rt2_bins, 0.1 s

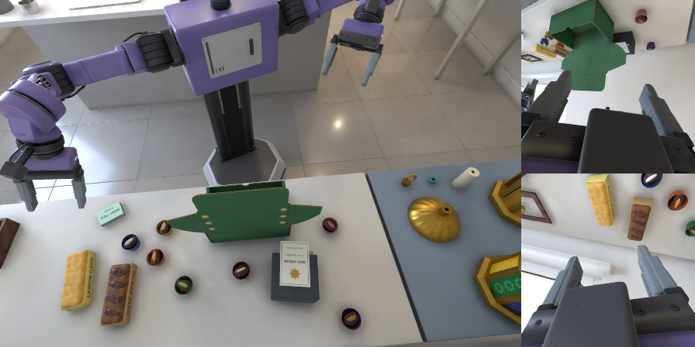R 498 -546 288, 32 -38 -87, 17 92 -34, 77. L 472 182 342, 47 -60 -65, 81 58 5, 94. Base. Camera 907 -229 777, -50 19 -85, 41 91 -4

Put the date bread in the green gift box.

0 139 127 113 132 130 123 46 128 128 128 128 128 128 0 128 128 128
